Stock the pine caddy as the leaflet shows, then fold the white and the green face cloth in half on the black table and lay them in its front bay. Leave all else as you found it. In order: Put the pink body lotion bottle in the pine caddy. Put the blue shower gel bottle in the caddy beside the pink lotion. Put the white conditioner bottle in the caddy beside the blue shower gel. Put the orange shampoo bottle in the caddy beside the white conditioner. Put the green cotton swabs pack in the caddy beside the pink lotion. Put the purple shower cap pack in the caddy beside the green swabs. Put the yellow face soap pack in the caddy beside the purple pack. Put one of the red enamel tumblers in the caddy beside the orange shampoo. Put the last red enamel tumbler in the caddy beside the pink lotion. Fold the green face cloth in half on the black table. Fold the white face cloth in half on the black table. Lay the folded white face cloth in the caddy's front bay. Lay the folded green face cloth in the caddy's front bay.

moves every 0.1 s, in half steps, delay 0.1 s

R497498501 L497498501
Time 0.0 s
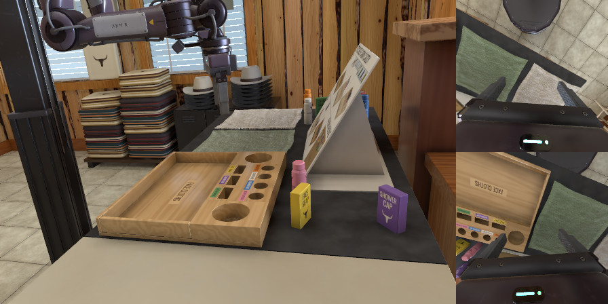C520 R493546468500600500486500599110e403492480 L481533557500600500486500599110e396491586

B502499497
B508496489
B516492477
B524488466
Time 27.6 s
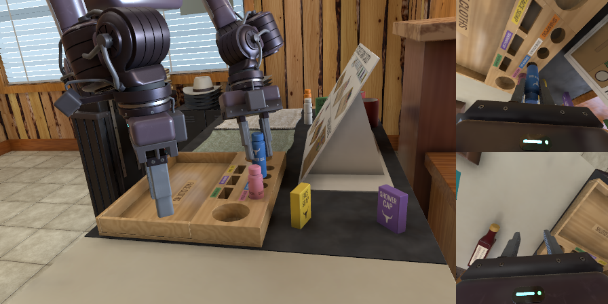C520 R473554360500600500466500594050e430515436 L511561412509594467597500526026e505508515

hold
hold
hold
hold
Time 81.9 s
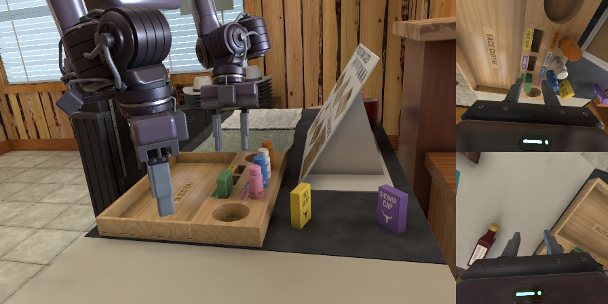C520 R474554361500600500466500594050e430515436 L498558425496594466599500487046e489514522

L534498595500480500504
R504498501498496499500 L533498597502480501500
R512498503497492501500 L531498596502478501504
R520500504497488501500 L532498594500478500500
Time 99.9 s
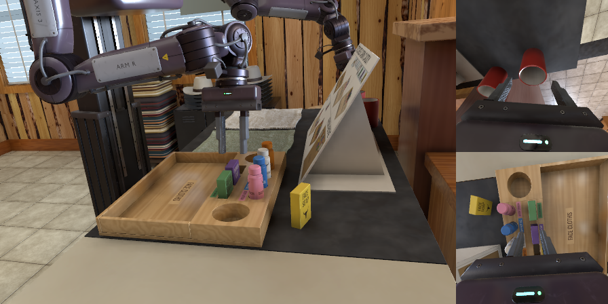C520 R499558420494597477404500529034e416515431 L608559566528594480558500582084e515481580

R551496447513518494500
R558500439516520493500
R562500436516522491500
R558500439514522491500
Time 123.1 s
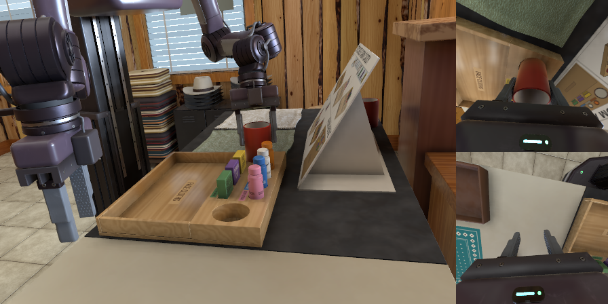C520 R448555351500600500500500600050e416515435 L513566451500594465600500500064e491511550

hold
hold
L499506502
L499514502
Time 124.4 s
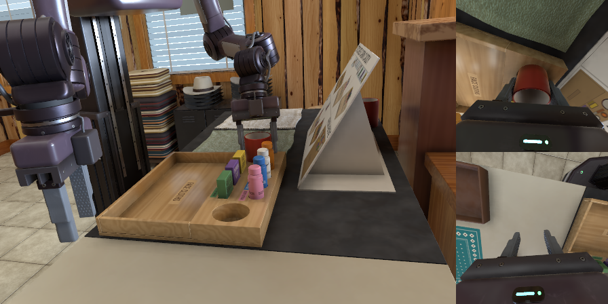C520 R448555351500600500500500600050e416515435 L513572451500594466600500500064e493510552

hold
hold
hold
hold
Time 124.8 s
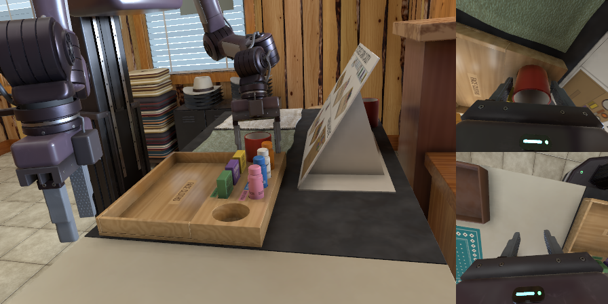C520 R448555351500600500500500600050e416515435 L513572451500594466600500500080e493510552

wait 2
L499490504
L499478504
L499464504
L498454506
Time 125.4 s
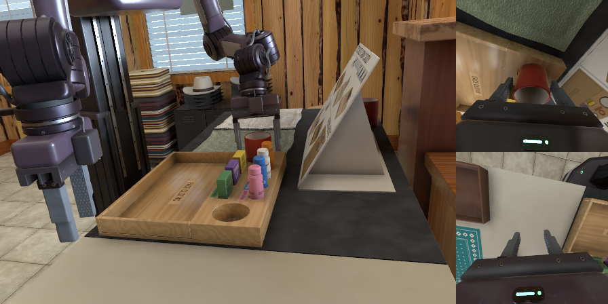C520 R448555351500600500500500600050e416515435 L513570452500594465600500500080e492510552

L502450512
L507452520500498500500
L518466537500496500500e514496508
L526482555500494500500e541476544
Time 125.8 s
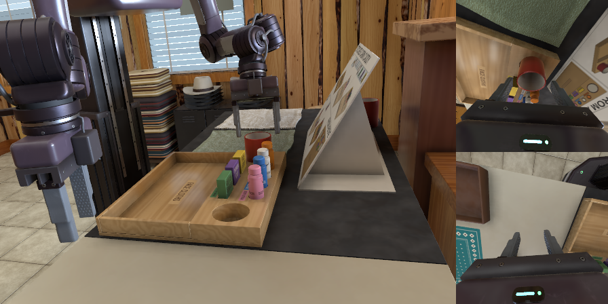C520 R448555351500600500500500600050e416515435 L513559454501594465600500501080e489512549

L536492572502492501500e558456577
L541498583500490500503e556440593
L543500588499490502500e531438592
L542498590499492502500e504444581
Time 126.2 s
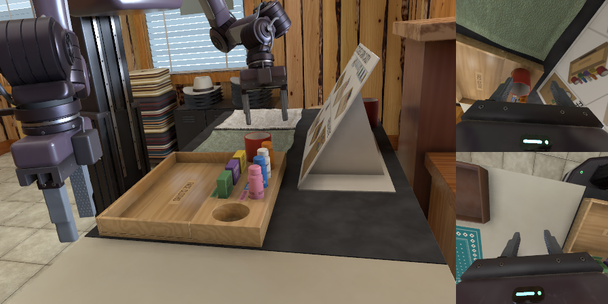C520 R448555352500600500500500600050e416515435 L522557471503594466600500508080e501500569

L543498588500490500500
L541500587500490500500
L543498586500490500500
L545500587501490498500
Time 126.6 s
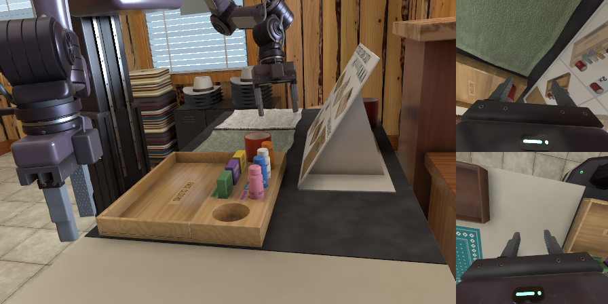C520 R448555352500600500500500600050e416515435 L531557488504594466599500514083e499490582

L545500587501490498500
L546498585500490500500
L549498582500492500500e487460527
L556500580500494500500
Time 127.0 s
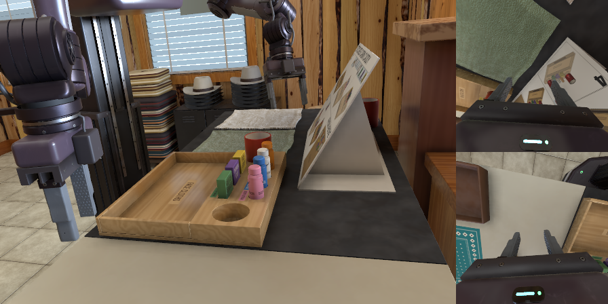C520 R448555352500600500500500600050e416515435 L541557507507594466598500521083e497476593

L561502575500496500500
L565500571501496498500
L569500566
L572500563
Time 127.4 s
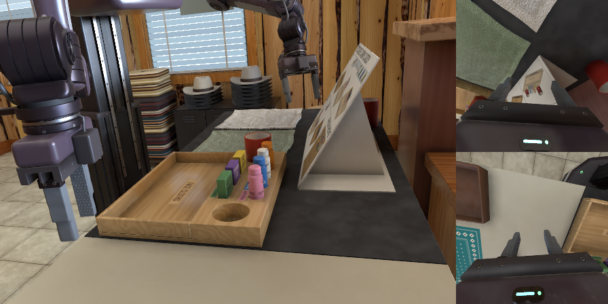C520 R448555352500600500500500600050e416515435 L555557524509594466597500525083e496471596

L575500560
L574500557
L577500545
L583500530500498500500
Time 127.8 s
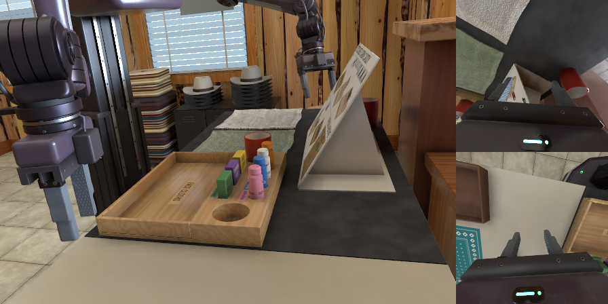C520 R448555352500600500500500600050e416515435 L574557539509594466597500525083e507468593

L581502508e555532453
L576502487e553544441
L570502470
L567500462
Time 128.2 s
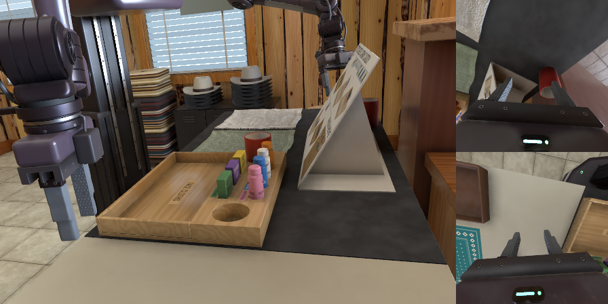C520 R448555352500600500500500600050e416515435 L592559540508594466597501526083e519475581

L558500461
L547498467
L533502476
L518506488
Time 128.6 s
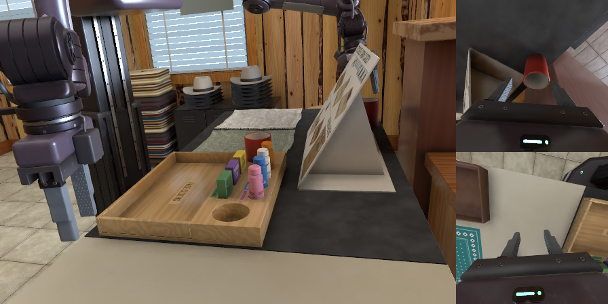C520 R448555352500600500500500600050e416515435 L604559532508594466597501526083e529477569

L507506494
hold
hold
hold
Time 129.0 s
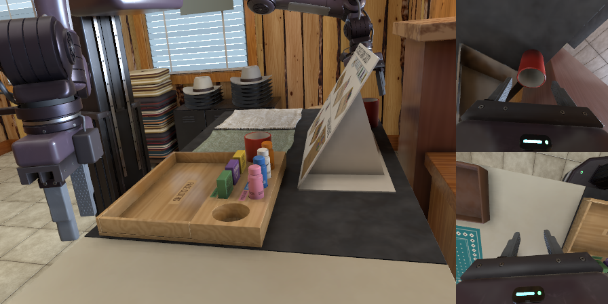C520 R448555352500600500500500600050e416515435 L606561531509594466597500526083e530478567

hold
hold
hold
L496496499
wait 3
L497504497
L496512494
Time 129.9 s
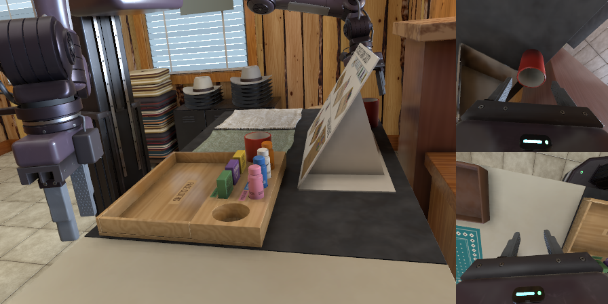C520 R448555352500600500500500600050e416515435 L606561531509594466597500526083e530478567

L497518492
L496522494
L496526494
L496528499
